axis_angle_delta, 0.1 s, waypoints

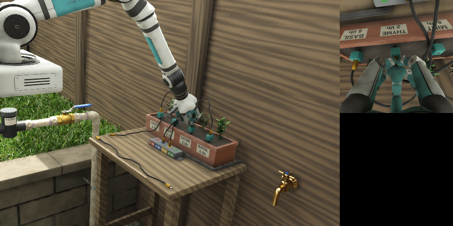R 782 -78 950, 57 0 -82, 71 50 49, 13, tips 0 -14 148, 14 -4 145, 4 7 139, 13 -17 93, -7 -1 140. Camera -269 -1042 1432, 65 69 -31, 75 -66 10

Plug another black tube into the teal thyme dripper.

position: -0.6 0.0 -1.7; rotation: -0.06 1.00 0.03 0.7; gripper: 1.4; thumb: 0.0 0.3 -0.3; index: -0.1 0.0 0.0; middle: -1.3 -1.6 -1.6; ring: 0.0 0.0 0.1; little: 1.9 0.5 -1.5
